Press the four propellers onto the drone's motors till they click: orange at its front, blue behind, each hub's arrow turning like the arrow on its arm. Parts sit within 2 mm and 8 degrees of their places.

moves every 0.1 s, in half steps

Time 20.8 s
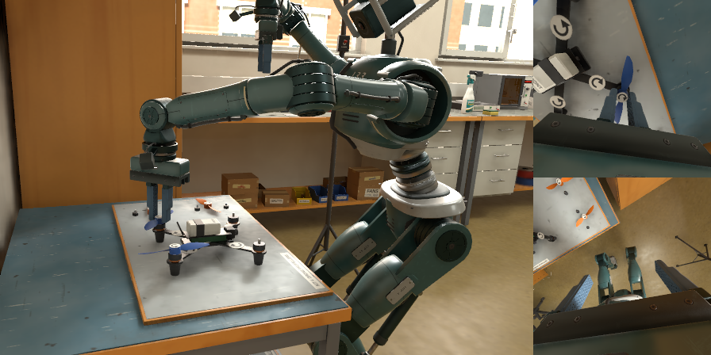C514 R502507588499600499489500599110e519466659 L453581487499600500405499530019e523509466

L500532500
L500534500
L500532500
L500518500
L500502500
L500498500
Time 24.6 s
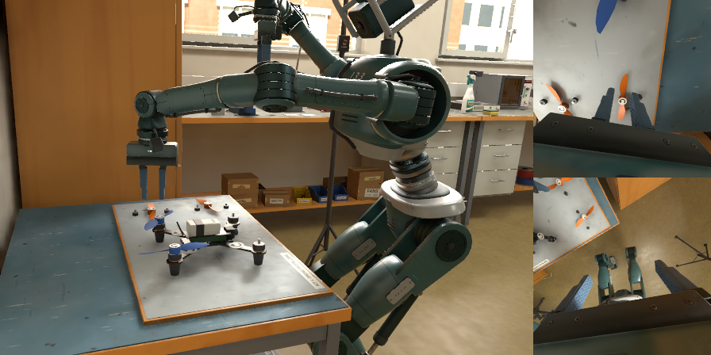C514 R501507588500600500489500599110e519466659 L441582523500600500401500488028e508511494

L483524546500474500500
L489516531502476500500
L494506515500486502500
L496502504
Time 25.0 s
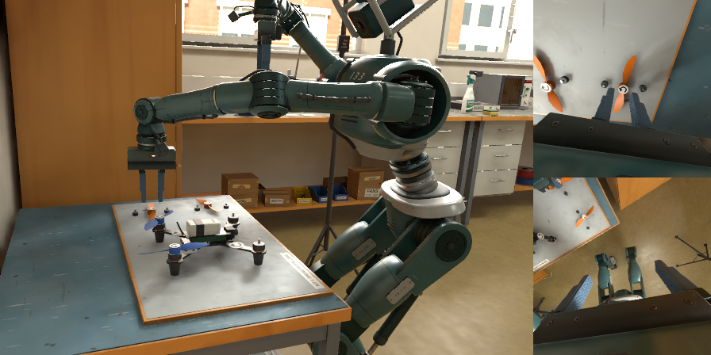C514 R501507588500600500489500599110e519466659 L438585530500600500404500473028e506515502

L498500500500500500500
L500500500
hold
hold
hold
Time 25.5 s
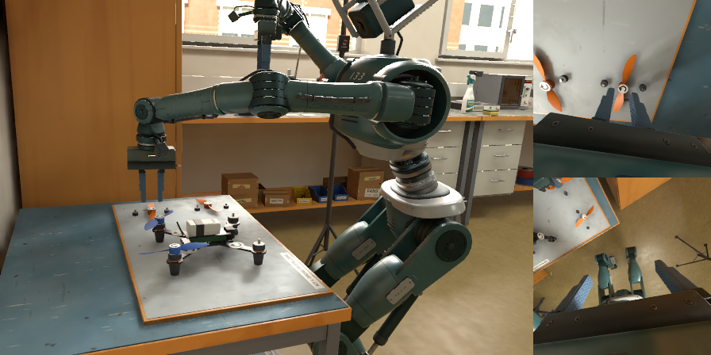C514 R501507588500600500489500599110e519466659 L438585531500600500404500473028e506515503

L500512496
L501524494
L502532496
L500528498
